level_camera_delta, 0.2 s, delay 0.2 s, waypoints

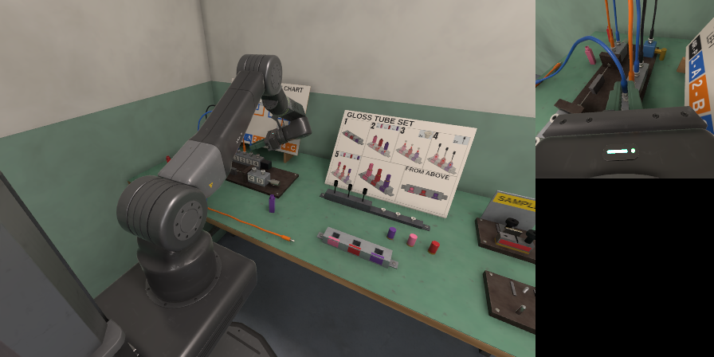R -74 458 969, -91 39 13, 14 0 99, 10. Base. Camera 562, -1 54 84, 100 2 0

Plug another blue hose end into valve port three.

R499507500500500500490 B501500500
